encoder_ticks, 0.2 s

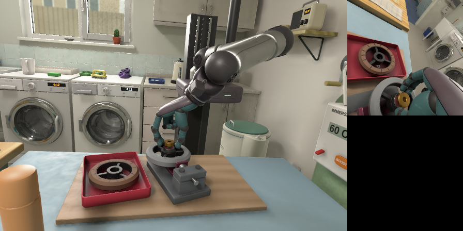R joints -25 76 -73 81 -144 -66 -100, 538 -227 96, 0 2 -100, -49 -87 -1, 34, tips 15 22 124, 24 71 125, 6 71 125, -10 40 66, -22 39 60. Torso joints 634. Camera 1079 -318 330, -95 17 -28, 16 99 7
1769,2912,1221,2966,409,1298,912,34,15,22,124,24,71,125,6,71,125,-10,40,66,-22,39,60,634

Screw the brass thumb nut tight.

1716,2817,1269,3138,453,1614,540,34,15,22,125,24,72,125,6,71,125,-10,41,66,-22,39,59,633
